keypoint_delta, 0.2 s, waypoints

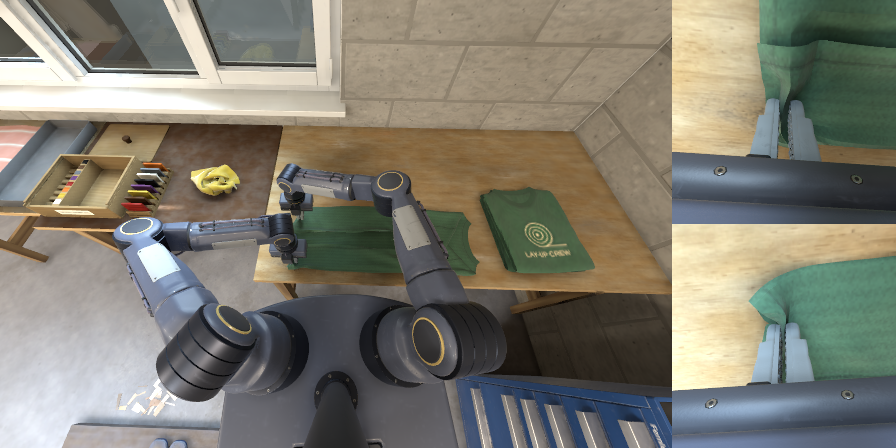R -136 805 480, 0 100 0, 100 0 -3, 3. L -148 805 305, 0 100 0, 100 0 -3, 8. Base. Head -2 61. Camera 1582, 0 87 48, 100 0 0

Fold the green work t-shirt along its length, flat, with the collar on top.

R500501500496501500505501499 L501501501491499499506499498 B500500500 E500500
